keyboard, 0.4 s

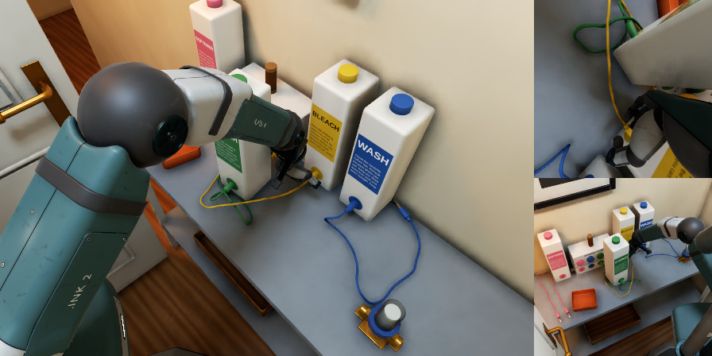R 92 697 501, 64 75 -13, -51 55 67, 22, tips 17 21 106, 17 73 108, 6 44 74. Base. Camera 760, -1 80 60, 100 1 0

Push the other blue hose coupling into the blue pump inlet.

> d29 r8 s57 i8 e24 j3
